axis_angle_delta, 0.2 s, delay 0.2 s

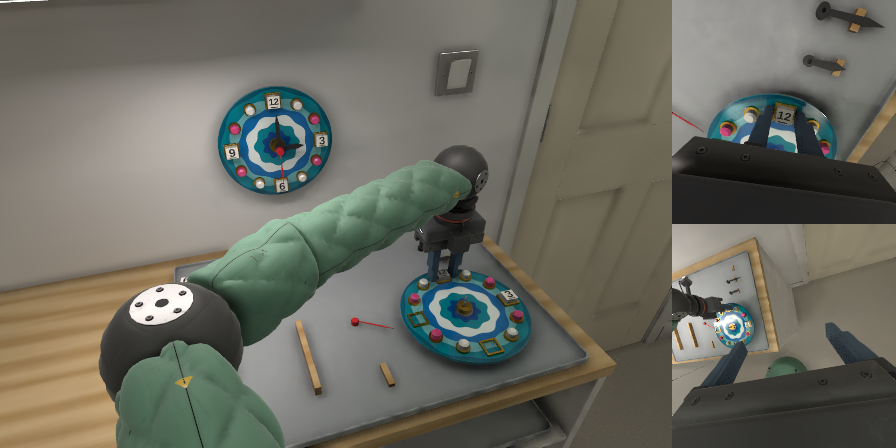R 596 -506 351, 36 10 -93, -17 -97 -17, 110. L 788 -213 46, 0 1 -100, -21 -98 -1, 31. Camera 329 244 583, 73 -38 -57, -47 -88 -2

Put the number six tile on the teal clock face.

right position: 0.0 0.0 0.0
left position: 0.0 0.2 1.3; rotation: -0.66 -0.69 0.30 0.1
